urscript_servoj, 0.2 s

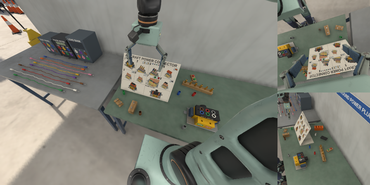R joints -40 4 -1 95 0 81 39, 348 256 361, 0 0 -100, 0 100 0, 138. Torso joints 370. Base. Camera -11 160 656, 55 20 -81, 33 -94 0
servoj([-0.6914, 0.0652, -0.0146, 1.6609, 0.0008, 1.4155, 0.6767])
rq_move(0)
set_torso([0.370])
set_base([0.000, 0.000, 0.0000])

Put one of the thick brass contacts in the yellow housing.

servoj([-0.6775, 0.0682, -0.0244, 1.6461, 0.0020, 1.4273, 0.6530])
rq_move(74)
